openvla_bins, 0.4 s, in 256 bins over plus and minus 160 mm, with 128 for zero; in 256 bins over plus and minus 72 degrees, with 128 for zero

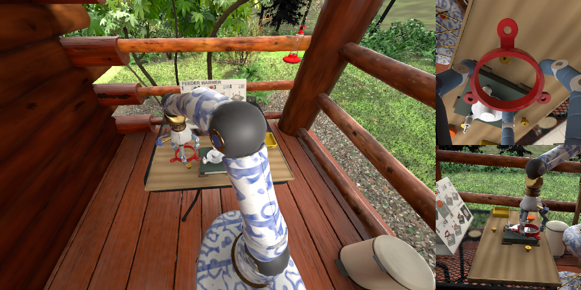R -151 32 678, 1 68 74, -9 -73 68, 91, tips 0 -56 147, 47 26 147, -45 25 147. Camera 1378, 0 -69 -73

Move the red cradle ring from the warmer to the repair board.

63 163 142 128 128 128 137 128 128 128 128 128 128 128 128 128
